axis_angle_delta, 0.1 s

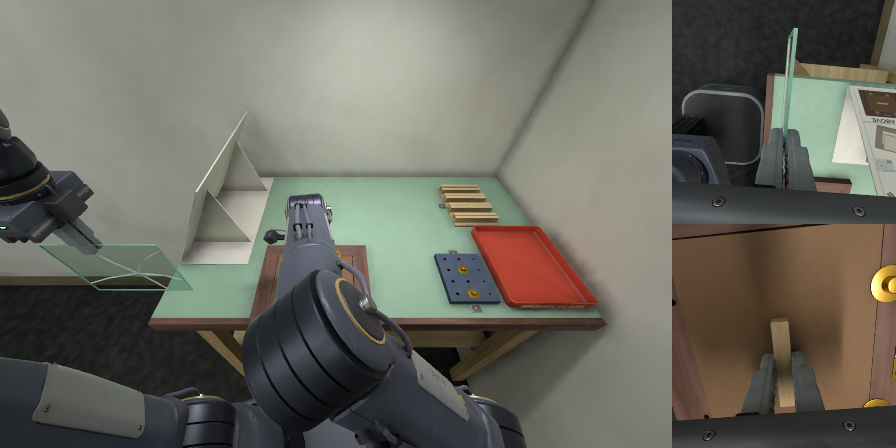R 400 59 895, -4 0 -100, 100 0 -4, 14. L 328 435 1111, 0 0 -100, 100 0 0, 2. Base. Head 0 46. Camera 53 2 1451, 70 0 -72, 0 -100 0

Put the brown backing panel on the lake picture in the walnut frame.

right position: 0.0 0.0 -0.2; rotation: -0.04 -1.00 0.00 1.4; gripper: 0.0
left position: 0.0 0.0 0.1; gripper: 0.0
base: 0.0 0.0 0.0
head: 0.1 0.0
